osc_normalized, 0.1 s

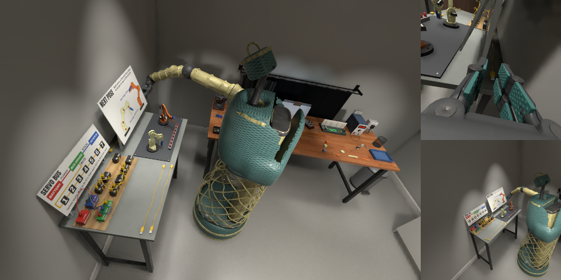R 951 -230 93, -13 94 -31, 99 14 0, 23. Base. Camera 73 1030 1140, 12 -70 -70, -94 -31 15

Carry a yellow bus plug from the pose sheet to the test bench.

[0.021, 0.046, -0.032, 0.000, 0.000, 0.000, 0.59, 0.000, 0.000, 0.000]
